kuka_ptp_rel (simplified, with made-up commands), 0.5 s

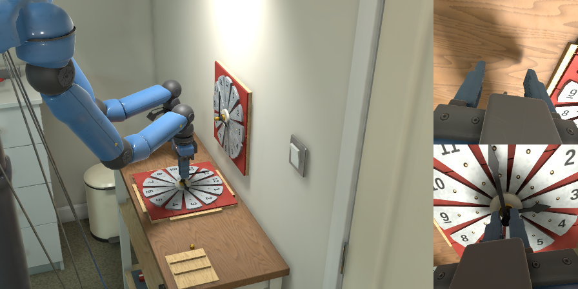R joints -36 26 70 0 -96 36, 492 87 79, 0 0 -100, 0 -100 0, 15. L joints 16 18 80 0 -98 -16, 526 347 62, 0 0 -100, 0 -100 0, 59. Torso joints 770. Base. Camera 23 -1550 1106, 30 83 -47, 94 -33 1

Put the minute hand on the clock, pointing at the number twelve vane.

R: PTP_REL {A1 0.00, A2 0.03, A3 -0.97, A4 0.01, A5 0.95, A6 0.00}
R: GRIP(6.6)
